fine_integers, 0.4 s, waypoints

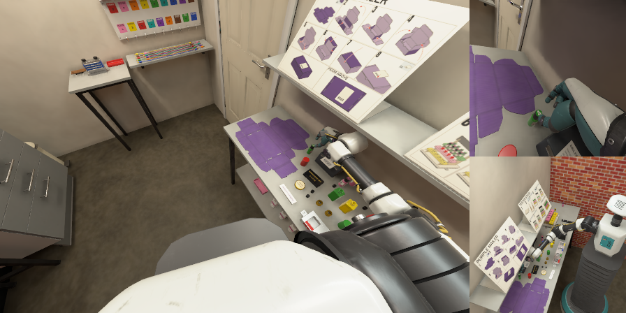R 460 -556 97, 27 10 -96, 84 -52 18, 17, tips 15 24 124, 15 69 125, 6 43 74, -10 40 66, -21 39 59. Base. Head -14 55. Camera 60 -24 711, 55 -14 -82, -24 -97 0
46009,-55611,9738,26608,15243,4411,1667,1520,2446,12439,1543,6915,12535,615,4309,7389,-983,3997,6566,-2145,3890,5944,0,0,0,-2450,9611

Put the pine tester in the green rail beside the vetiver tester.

46344,-55135,6047,26417,16170,4836,1639,1541,2371,12435,1533,6875,12528,611,4308,7398,-985,4000,6581,-2126,3891,5946,-9,-3,0,-2447,9611
